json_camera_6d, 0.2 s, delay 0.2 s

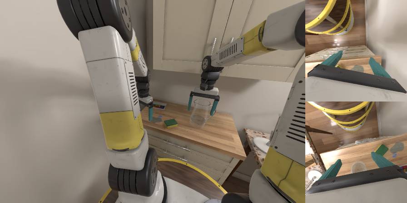R 279 53 599, 0 87 49, -91 -20 36, 110. L -54 89 675, 0 87 49, -74 -33 59, 100. Camera 578, 0 -87 -49
{"right": {"position": [0.279, 0.053, 0.599], "rotation": [-0.408, 0.449, -0.795, -0.913, -0.199, 0.356], "gripper": 0.110}, "left": {"position": [-0.054, 0.089, 0.675], "rotation": [-0.674, 0.358, -0.646, -0.738, -0.330, 0.588], "gripper": 0.100}}

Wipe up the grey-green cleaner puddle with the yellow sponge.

{"right": {"position": [0.279, 0.053, 0.599], "rotation": [-0.408, 0.449, -0.795, -0.913, -0.200, 0.356], "gripper": 0.110}, "left": {"position": [0.021, 0.107, 0.721], "rotation": [-0.831, 0.279, -0.481, -0.556, -0.411, 0.723], "gripper": 0.100}}
